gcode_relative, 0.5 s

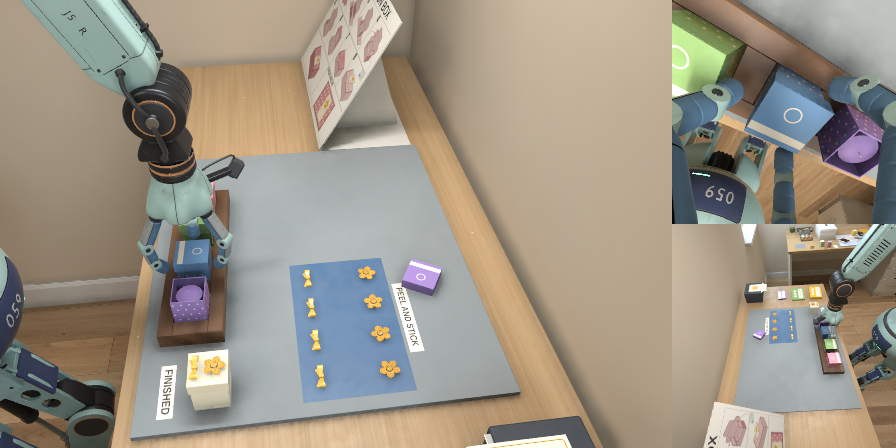R 360 -25 72, 0 2 -100, -7 -100 -2, 73, tips 0 -42 146, 39 23 147, -39 22 147. Base. Camera 443 -677 673, 15 74 -66, 98 -20 1

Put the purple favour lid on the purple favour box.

G91 G1 X30.5 Y-5.5 Z42.6 A0.0 B-0.2 C-3.1 S75.8
M100 (thumb) 0.0 2.0 -0.7
